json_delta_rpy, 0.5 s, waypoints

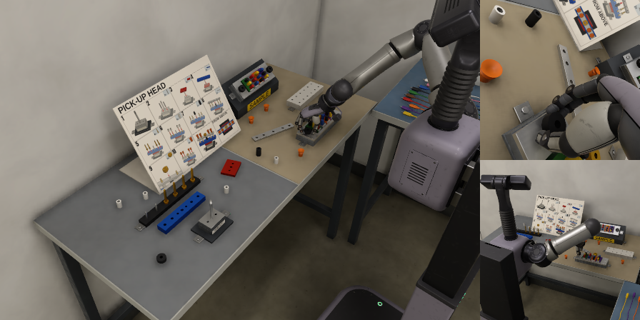R 501 -143 896, -1 0 -100, 89 45 -1, 22, tips 13 21 105, 20 53 106, 5 58 105, -8 34 55. Base. Camera -161 940 1833, 51 -56 -65, -74 -67 0

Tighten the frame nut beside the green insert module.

{"arm": {"position": {"x": 3.4, "y": -4.0, "z": 2.0}, "rotation": {"roll": 0.0, "pitch": -0.6, "yaw": -61.5}, "grip": 0.04, "thumb": {"thumb_x": 2.2, "thumb_y": 22.7, "thumb_z": -8.1}, "index": {"index_x": -1.2, "index_y": -11.0, "index_z": -4.6}, "middle": {"middle_x": 0.0, "middle_y": -10.0, "middle_z": -3.6}, "ring": {"ring_x": 0.0, "ring_y": 0.0, "ring_z": -2.0}}, "base": {"forward": 0.0, "left": 0.1, "turn_left": 0.0}}
